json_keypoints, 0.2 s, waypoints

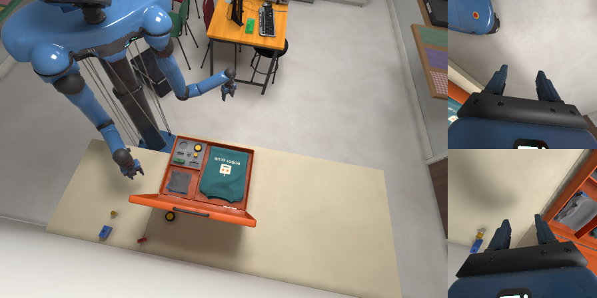R 384 -206 167, 10 -1 -100, 14 99 1, 51. L 191 562 151, 0 0 -100, 0 100 0, 60. Base. Camera 961 -76 1377, -33 28 -90, 56 82 5
{"right": {"points": [372.1, -204.6, 286.0, 378.7, -240.6, 166.3, 388.9, -170.5, 166.8]}, "left": {"points": [191.4, 562.1, 270.8, 191.4, 602.5, 150.9, 191.2, 522.3, 150.7]}, "base": [0.0, 0.0, 0.000]}

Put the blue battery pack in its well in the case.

{"right": {"points": [385.8, -249.4, 284.2, 389.4, -287.6, 165.1, 408.1, -219.2, 164.8]}, "left": {"points": [191.7, 561.9, 270.8, 191.7, 602.5, 150.9, 191.4, 522.2, 150.6]}}
